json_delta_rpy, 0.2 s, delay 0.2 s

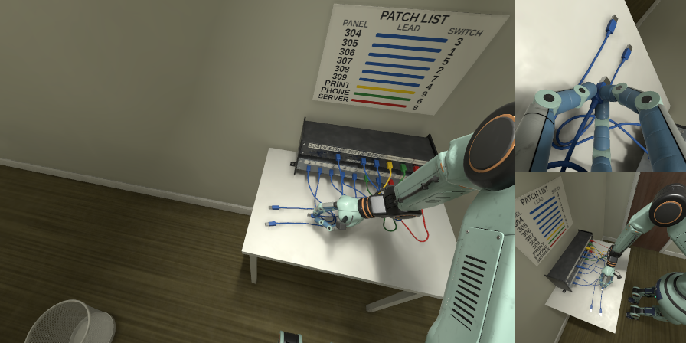R 429 100 81, 7 70 -71, 90 26 35, 7, tips 0 -13 147, 7 4 144, -11 9 147. Base. Camera 47 226 758, 61 13 -79, 21 -98 0

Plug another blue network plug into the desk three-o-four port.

{"arm": {"position": {"x": 8.1, "y": 15.9, "z": 22.5}, "rotation": {"roll": 0.4, "pitch": 0.3, "yaw": -12.8}, "grip": 0.00}}
